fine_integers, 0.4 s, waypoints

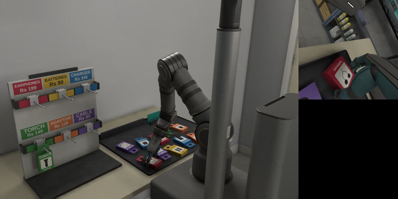R 367 8 19, 20 6 -98, -28 96 0, 51, tips 13 8 104, 18 72 105, 4 72 105. Base. Camera -415 714 682, 70 -63 -34, -67 -75 0
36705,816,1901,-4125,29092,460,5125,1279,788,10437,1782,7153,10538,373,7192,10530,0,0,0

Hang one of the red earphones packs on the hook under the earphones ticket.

37371,1562,4901,-3970,29068,497,3625,1275,2248,10337,1774,6203,10481,373,6594,10444,9,62,3
